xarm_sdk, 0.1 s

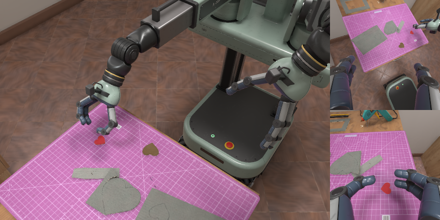R 790 -183 88, 71 2 -71, 2 -100 0, 37, tips 0 -28 129, 12 26 131, -12 26 131. L 629 195 280, 40 -34 -85, -46 -88 13, 126, tips 0 75 145, 12 -74 147, -12 -74 147. Camera 1068 299 777, -51 -40 -76, -61 79 0
right.set_servo_cartesian([789.9, -183.1, 88.4, -179.8, -45.1, 1.1])
right.set_gripper_position(246)
right.move_thumb(0.0, -27.5, 129.4)
right.move_index(11.5, 26.2, 130.6)
right.move_middle(-11.5, 26.2, 130.6)
left.set_servo_cartesian([628.7, 195.3, 280.3, 171.2, -30.4, -23.3])
left.set_gripper_position(850)
left.move_thumb(0.0, 75.2, 145.4)
left.move_index(11.5, -74.1, 146.5)
left.move_middle(-11.5, -74.1, 146.5)

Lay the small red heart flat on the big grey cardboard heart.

right.set_servo_cartesian([810.0, -166.0, 52.4, -180.1, -43.1, -0.9])
right.set_gripper_position(248)
right.move_thumb(0.0, -27.2, 129.0)
right.move_index(11.5, 26.4, 130.7)
right.move_middle(-11.5, 26.4, 130.7)
